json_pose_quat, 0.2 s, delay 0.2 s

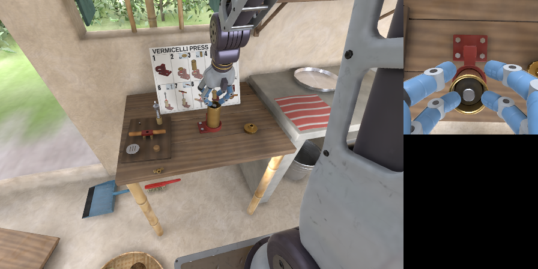R 824 15 203, 33 0 -94, 4 -100 1, 28, tips 18 -22 147, 18 22 147, -18 19 146, -18 -20 146. Camera 309 173 568, 68 -15 -72, -21 -98 0
{"arm": {"position": [0.824, 0.015, 0.203], "rotation": [0.002, 0.986, 0.023, 0.168], "gripper": 0.028, "thumb": [0.018, -0.022, 0.147], "index": [0.018, 0.022, 0.147], "middle": [-0.018, 0.019, 0.146], "ring": [-0.018, -0.020, 0.146]}}

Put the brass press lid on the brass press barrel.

{"arm": {"position": [0.824, -0.051, 0.226], "rotation": [0.059, 0.952, 0.258, 0.152], "gripper": 0.056, "thumb": [0.018, -0.038, 0.147], "index": [0.018, 0.038, 0.147], "middle": [-0.018, 0.038, 0.147], "ring": [-0.018, -0.038, 0.147]}}
